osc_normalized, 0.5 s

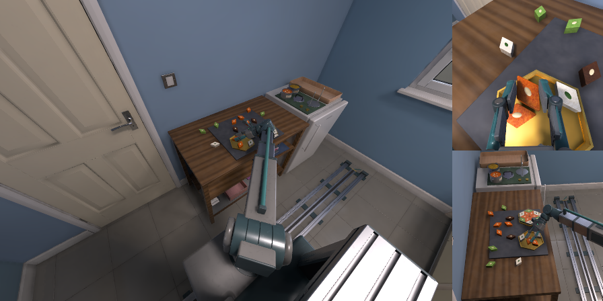R 611 -372 899, 62 48 -61, 62 -79 0, 35. Base. Camera 20 126 1629, 55 -37 -75, -56 -83 0

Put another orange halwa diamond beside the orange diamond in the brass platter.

[-0.008, -0.003, -0.147, 0.000, -0.002, -0.014, 0.29, 0.000, 0.000, 0.000]
